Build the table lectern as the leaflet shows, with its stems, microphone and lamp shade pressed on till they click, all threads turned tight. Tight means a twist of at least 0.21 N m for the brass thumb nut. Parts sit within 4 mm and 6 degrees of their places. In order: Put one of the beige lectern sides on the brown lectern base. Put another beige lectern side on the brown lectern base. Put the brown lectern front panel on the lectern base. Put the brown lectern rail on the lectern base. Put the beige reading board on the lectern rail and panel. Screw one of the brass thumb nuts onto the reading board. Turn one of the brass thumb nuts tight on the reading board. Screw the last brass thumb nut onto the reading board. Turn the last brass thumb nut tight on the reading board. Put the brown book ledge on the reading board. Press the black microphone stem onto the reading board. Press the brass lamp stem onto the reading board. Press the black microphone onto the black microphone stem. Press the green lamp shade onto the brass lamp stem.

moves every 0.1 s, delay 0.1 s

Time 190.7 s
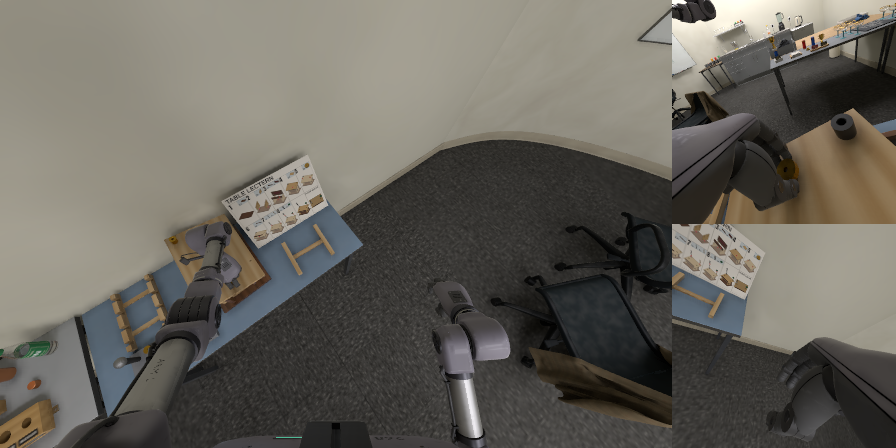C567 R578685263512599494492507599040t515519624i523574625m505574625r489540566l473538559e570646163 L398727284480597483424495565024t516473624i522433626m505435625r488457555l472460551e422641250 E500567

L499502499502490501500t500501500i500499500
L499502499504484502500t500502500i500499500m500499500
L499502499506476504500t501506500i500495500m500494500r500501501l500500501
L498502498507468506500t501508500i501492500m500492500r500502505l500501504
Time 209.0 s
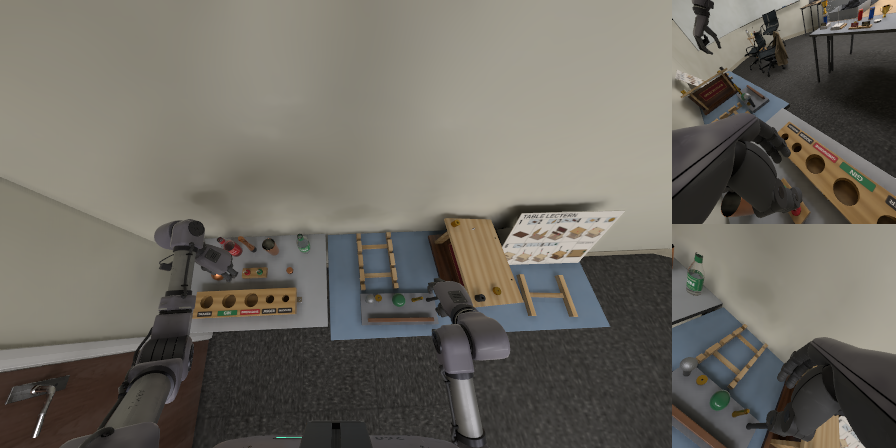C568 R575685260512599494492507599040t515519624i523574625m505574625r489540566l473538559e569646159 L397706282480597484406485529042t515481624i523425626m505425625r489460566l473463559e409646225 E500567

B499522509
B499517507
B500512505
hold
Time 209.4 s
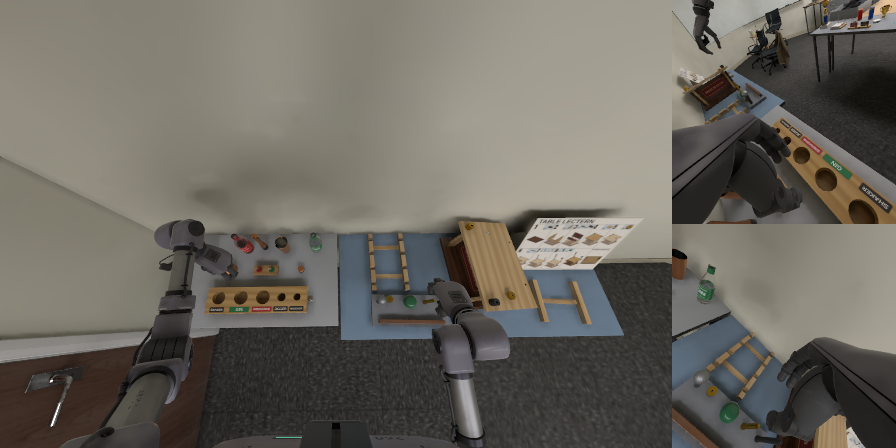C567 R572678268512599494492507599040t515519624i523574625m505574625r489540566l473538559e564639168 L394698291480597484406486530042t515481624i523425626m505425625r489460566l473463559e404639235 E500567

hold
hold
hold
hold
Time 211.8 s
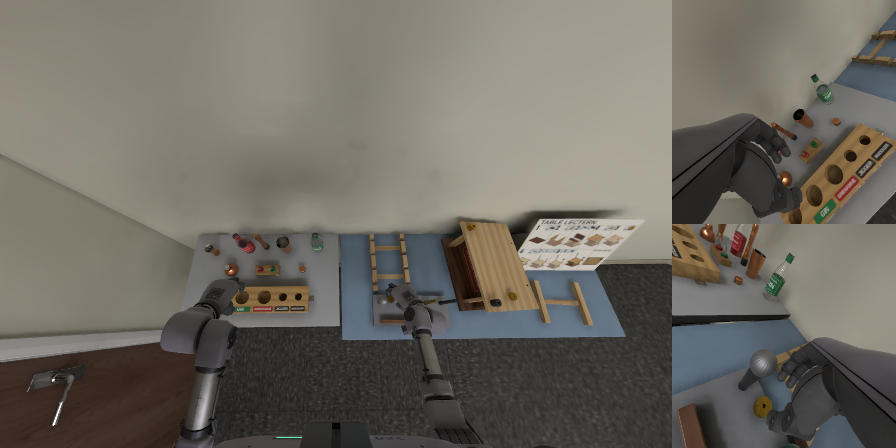C567 R560743270500600500452500587039t515520624i523574625m505574625r489540566l473538559e561649185 L422679264487599492490491401042t515481624i523425626m505425625r489460566l473463559e429639164 E500567

hold
hold
R500500500
hold
hold
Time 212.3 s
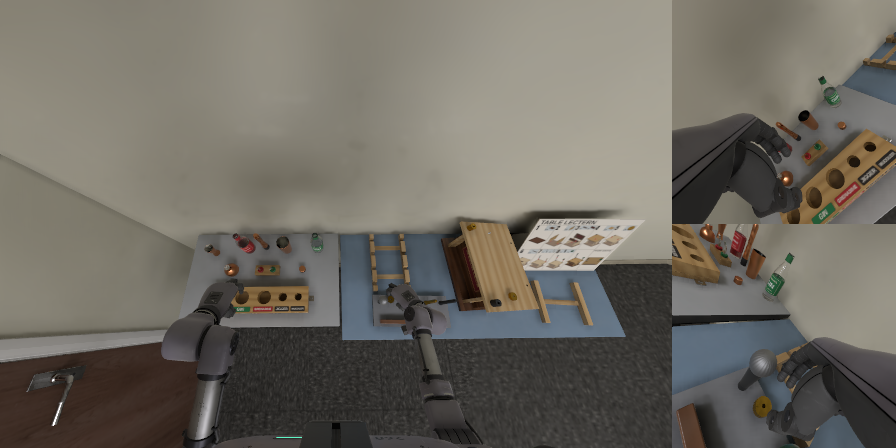C567 R560743270500600500452500588039t515520624i523574625m505574625r489540566l473538559e561649185 L423679264488599493493492401042t515481624i523425626m505425625r489460566l473463559e430639163 E500567

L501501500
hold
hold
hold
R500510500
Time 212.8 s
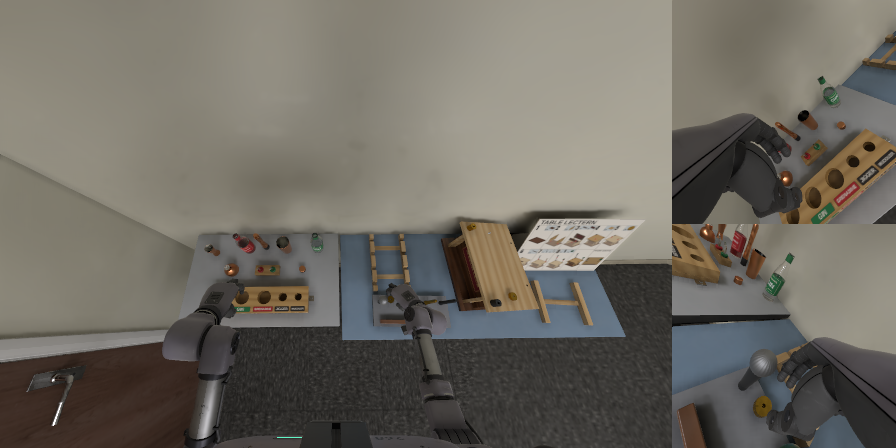C567 R560743270500600500452500588039t515520624i523574625m505574625r489540566l473538559e561649185 L423679264488599493493492401042t515481624i523425626m505425625r489460566l473463559e431639163 E500567

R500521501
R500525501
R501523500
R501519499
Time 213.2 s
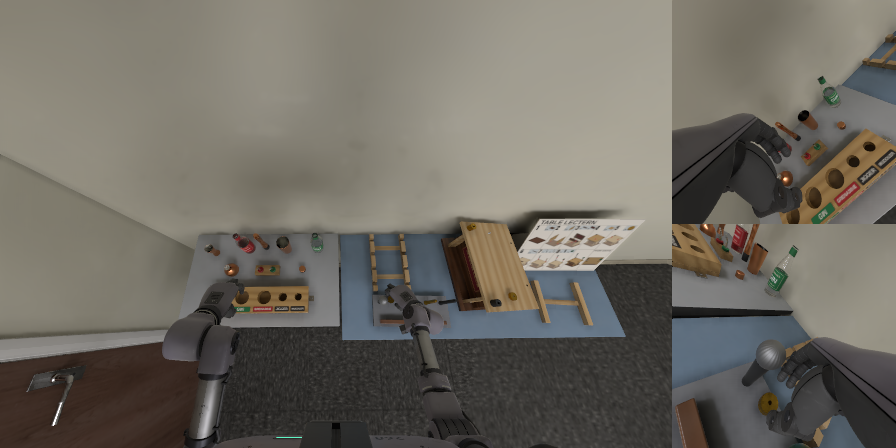C567 R560750271500600500452500588039t515520624i523574625m505574625r489540566l473538559e561650190 L423679264488599493493492401042t515481624i523425626m505425625r489460566l473463559e431639163 E500567

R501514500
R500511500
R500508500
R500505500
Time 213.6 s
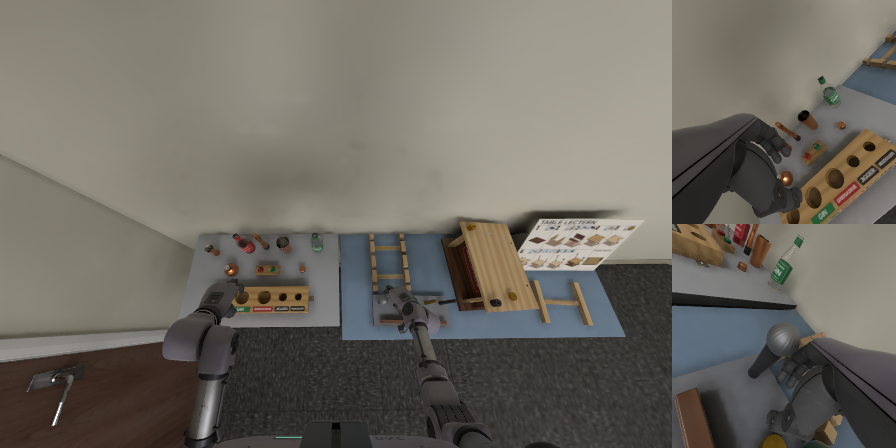C567 R560757270500600500452500587039t515520624i523574625m505574625r489540566l473538559e561651196 L423679264488599493493492401042t515481624i523425626m505425625r489460566l473463559e431639163 E500567

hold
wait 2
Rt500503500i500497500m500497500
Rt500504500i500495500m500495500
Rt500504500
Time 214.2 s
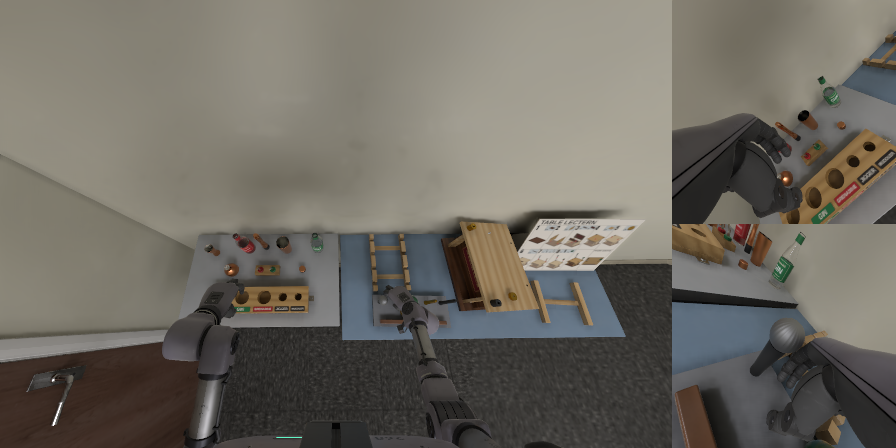C567 R560758270500600500452500588038t515520624i523573625m505573625r489540566l473538559e562651197 L423679264488599493493492401042t515481624i523425626m505425625r489460566l473463559e431639163 E500567

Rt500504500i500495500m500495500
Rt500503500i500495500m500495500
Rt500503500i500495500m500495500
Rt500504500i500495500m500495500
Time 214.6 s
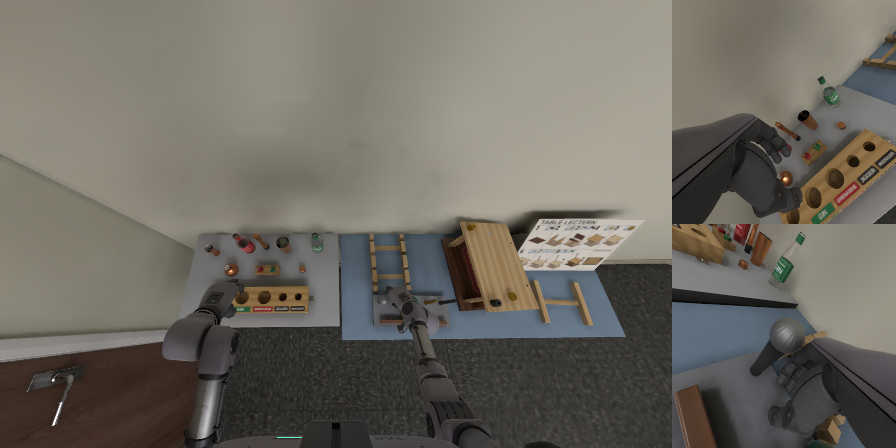C567 R560758270500600500452500588027t515525624i522567625m505567625r489540566l473538559e562651197 L423679264488599493493492401042t515481624i523425626m505425625r489460566l473463559e431639163 E500567

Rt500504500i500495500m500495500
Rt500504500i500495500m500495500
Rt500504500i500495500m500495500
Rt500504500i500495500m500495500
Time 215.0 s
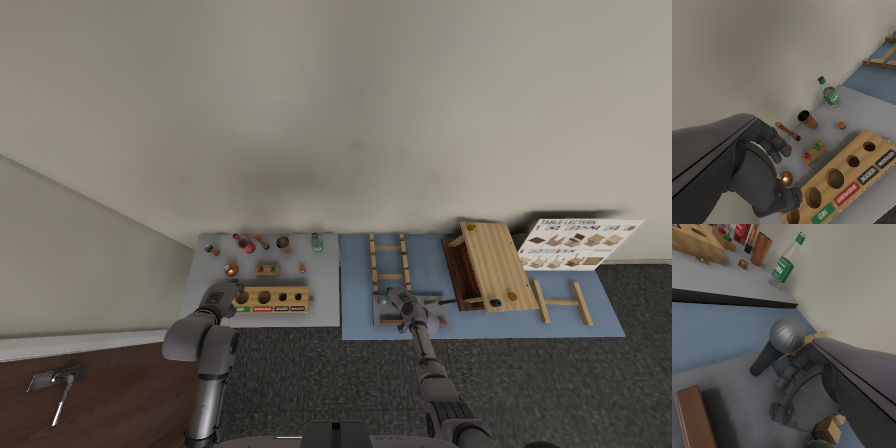C567 R560758270500600500452500588017t515530624i522561625m505561625r489540566l473538559e562651197 L423679264488599493493492401042t515481624i523425626m505425625r489460566l473463559e431639163 E500567

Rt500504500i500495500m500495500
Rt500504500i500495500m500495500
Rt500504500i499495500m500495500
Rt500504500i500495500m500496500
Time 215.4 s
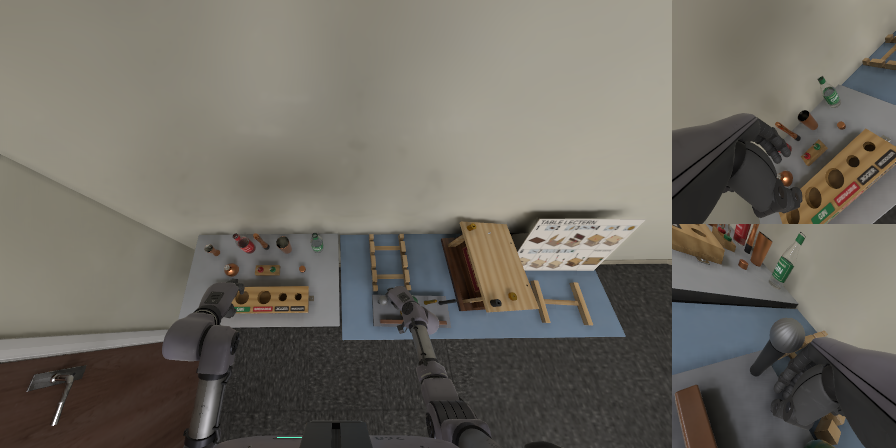C567 R560758270500600500452500588006t515534624i521555626m505555625r489540566l473538559e562651197 L423679264488599493493492401042t515481624i523425626m505425625r489460566l473463559e431639163 E500567

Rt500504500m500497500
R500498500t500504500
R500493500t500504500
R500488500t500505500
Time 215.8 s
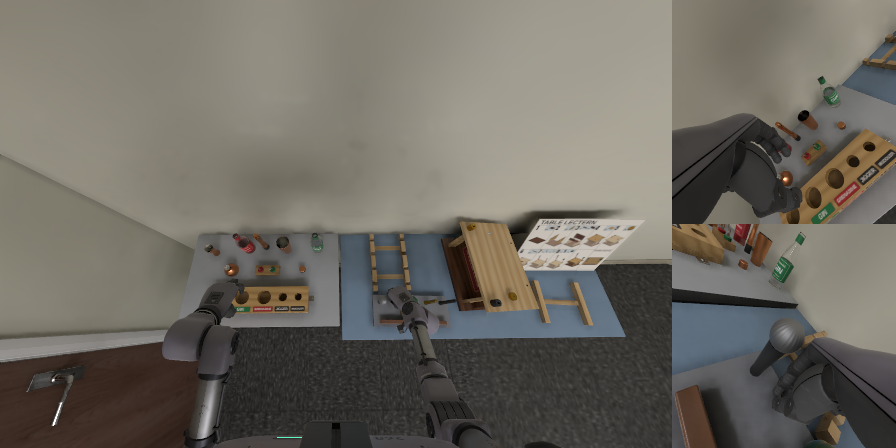C567 R560758270500600500452500588000t515538624i521551626m505551626r489540566l473538559e562651196 L423679264488599493493492401042t515481624i523425626m505425625r489460566l473463559e431639163 E500567

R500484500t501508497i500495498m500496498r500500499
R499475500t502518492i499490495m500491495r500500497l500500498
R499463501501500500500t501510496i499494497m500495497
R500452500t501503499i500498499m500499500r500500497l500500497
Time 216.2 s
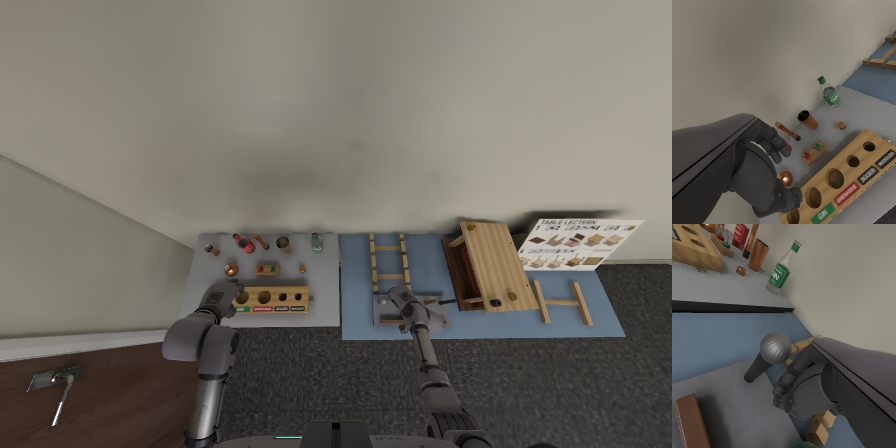C567 R560750271500600500452500587000t515542624i521551625m505549625r489540565l473538559e561650190 L423679264488599493493492401042t515481624i523425626m505425625r489460566l473463559e431639163 E500567

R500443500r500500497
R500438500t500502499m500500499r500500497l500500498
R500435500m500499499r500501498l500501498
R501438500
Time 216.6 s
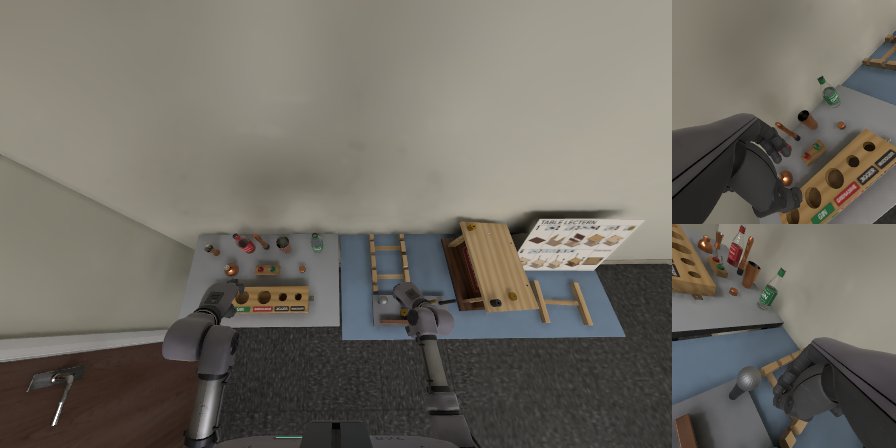C567 R560727271500600501452499588000t515541624i521552625m505549625r489540561l473538556e562646177 L423679264488599493493492401042t515481624i523425626m505425625r489460566l473463559e430639163 E500567

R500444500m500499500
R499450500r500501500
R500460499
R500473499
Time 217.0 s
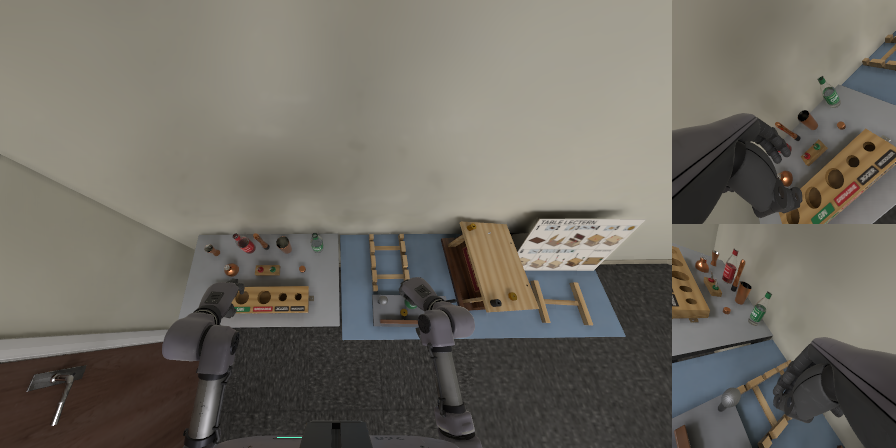C567 R560700270500600501452499588000t515541624i521551625m505549625r488541560l473539554e565643170 L423679264488599493493492401042t515481624i523425626m505425625r489460566l473463559e430639163 E500567

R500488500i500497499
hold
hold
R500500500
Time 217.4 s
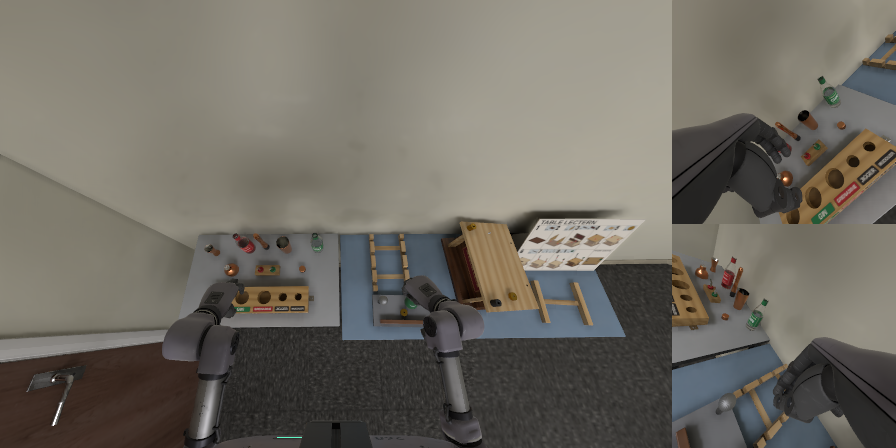C567 R560696270500600501452499588000t515541624i521551625m505549625r488541560l473539554e566643170 L423679264488599493493492401042t515481624i523425626m505425625r489460566l473463559e431639163 E500567

R501503500499498499500t501501500i500499500m500502500r500500501l500500501
R502509498498494498500t500492501i501509501m500511501r500499503l500499503
R503515497497490498500t500483501i502521502m500518501r500499505l500499504
R505519495496486497500t500480501i502520500m500522501r500499505l500499504
R506522494496484497500t500485500i501515499
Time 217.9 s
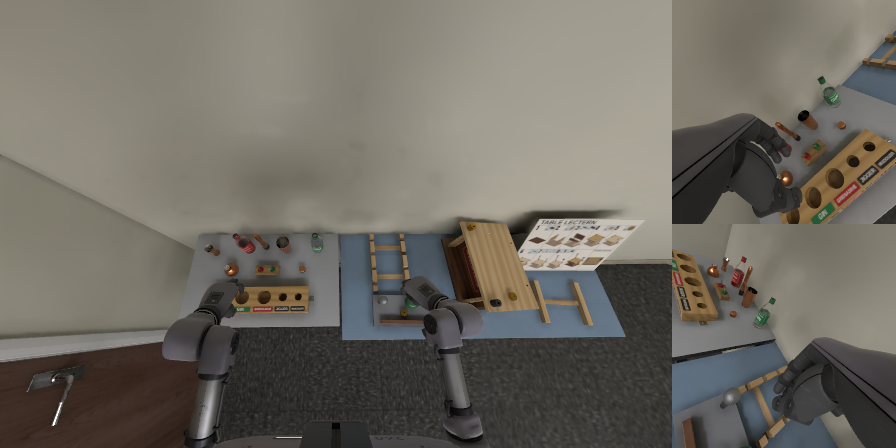C567 R561700269503600497443504582018t515531625i522564627m505562626r489540564l473538558e569644173 L423679264488599493493492401042t515481624i523425626m505425625r489460566l473463559e431639163 E500567

R506526493496482497500
R507528493497480497500
R507528493497480498500
R508528492497481500500m500500499
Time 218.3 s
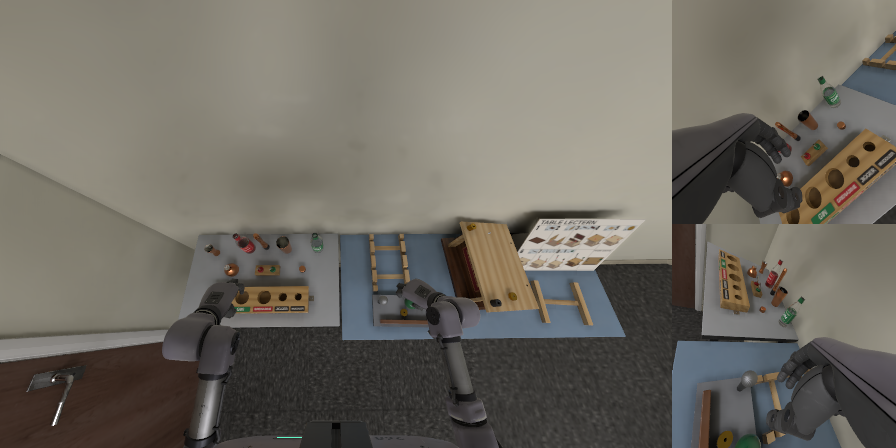C567 R564710266508599494425510566039t515520625i523574625m505574626r489540566l473538559e573645177 L423679264488599493493492401042t515481624i523425626m505425625r489460566l473463559e431639163 E500567

R509529492498481501500
R509530492499480501500
R509530492499480502500
R509529491500482503500
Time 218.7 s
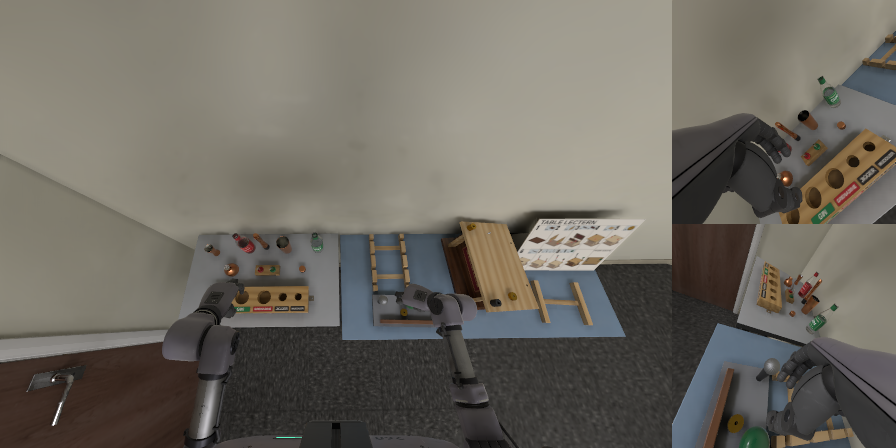C567 R567722263510599494409511541040t515519624i523574625m505573625r489540566l473538559e577646184 L423679264488599493493492401042t515481624i523425626m505425625r489460566l473463559e431639163 E500567

R510530491501483504500
R509528491501484504500
R507524493502486504500
R506521494502489504500
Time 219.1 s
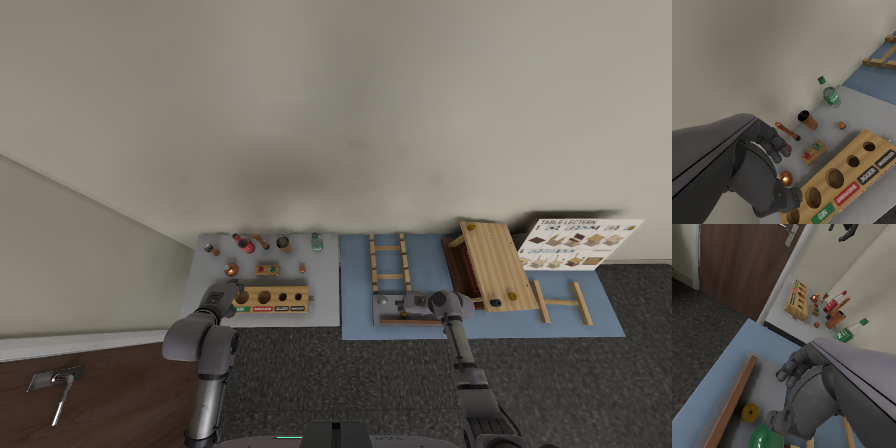C567 R571736259505600497401505514040t515519624i523574625m505573625r489540566l473538559e579647194 L423679264488599493493492401042t515481624i523425626m505425625r489460566l473463559e431639163 E500567

R506518494502491504500
R504511497502494502500
R502505498501497501500
hold
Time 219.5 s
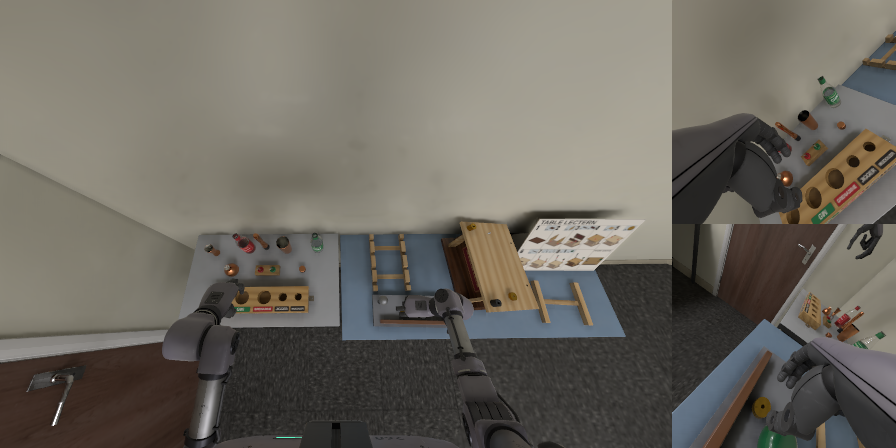C567 R573743257500600500400500503040t515519624i523574625m505573625r489540566l473538559e580647197 L423679264488599493493492401042t515481624i523425626m505425625r489460566l473463559e431639163 E500567

hold
hold
R500511500
R501522501
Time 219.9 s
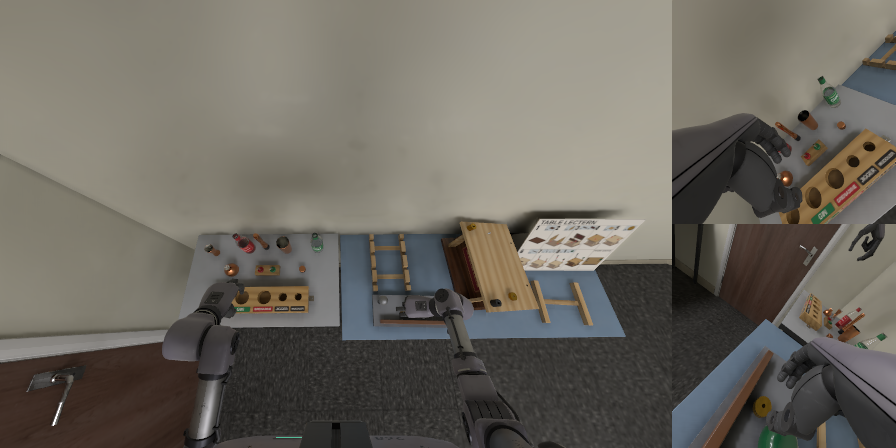C567 R573743257500600500400500502040t515519624i523574625m505573625r489540566l473538559e580647198 L423679264488599493493492401042t515481624i523425626m505425625r489460566l473463559e431639163 E500567

R500525502
R499522501
R499519500
R500515500
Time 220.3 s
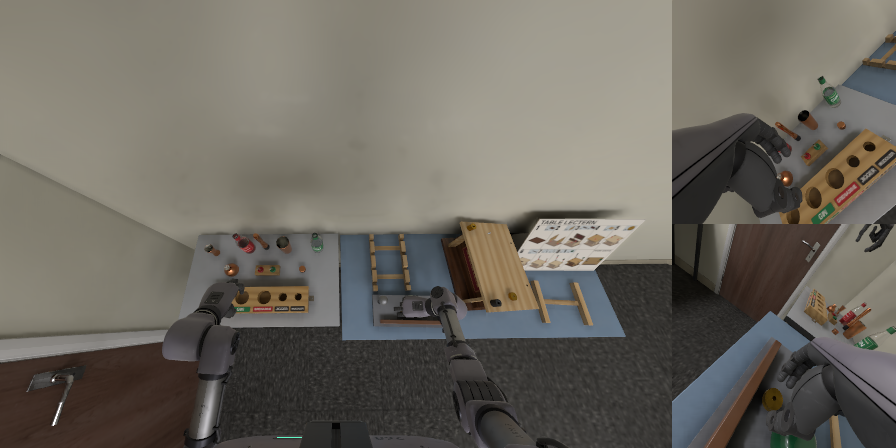C567 R573754257500600500400500502040t515519624i523574625m505573625r489540566l473538559e577649209 L423679264488599493493492401042t515481624i523425626m505425625r489460566l473463559e431639163 E500567

R500511500
R500508499
hold
R500501501
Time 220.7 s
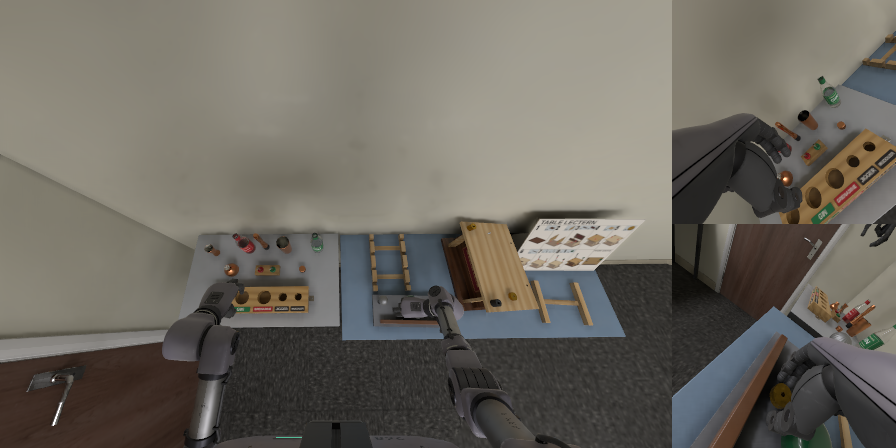C567 R573758257500600500400500502040t515519624i523574625m505573625r489540566l473538559e576649213 L423679264488599493493492401042t515481624i523425626m505425625r489460566l473463559e431639163 E500567

hold
hold
Rt500502500i500498500m500499500
Rt500506500i500495500m500496500
hold
